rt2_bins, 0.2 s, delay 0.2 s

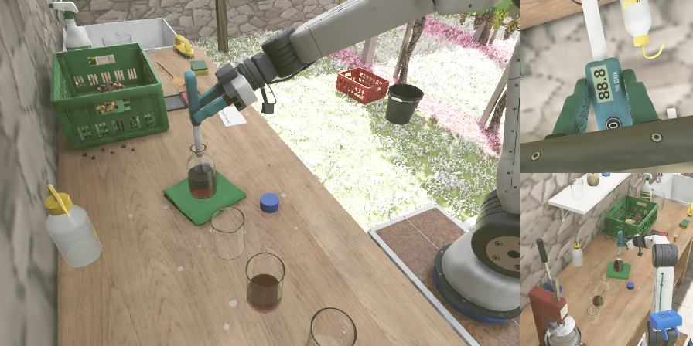R 694 -491 1131, 88 -7 -47, 8 100 0, 35. Camera 841 134 1486, -33 -69 -64, -91 42 2

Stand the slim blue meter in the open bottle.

0 128 128 111 128 128 128 252
